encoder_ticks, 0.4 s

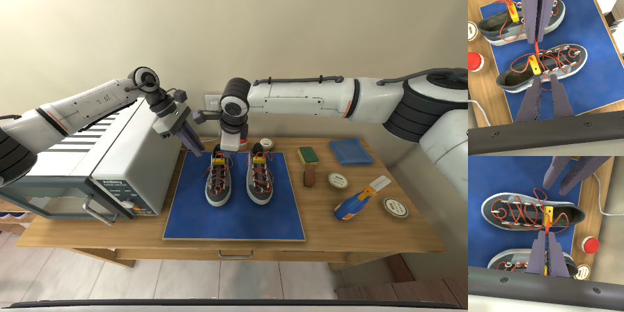R joints 93 11 -100 84 80 -70 -12, 536 26 184, 27 13 -95, 96 -6 26, 5. L joints 78 33 -78 69 -77 81 -68, 547 123 186, -10 -43 -90, -98 21 0, 18. Torso joints 362. Base. Head 0 49. Camera 148 0 609, 66 0 -75, 0 -100 0
3101,2176,912,3005,2959,1256,1914,5,2934,2421,1162,2838,1172,2974,1273,18,362,0,0,2048,2049,2602

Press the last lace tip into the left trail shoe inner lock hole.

3044,2339,1055,3022,3115,1367,1666,0,2911,2514,1251,2939,1281,2855,1313,18,363,0,0,2048,2048,2601
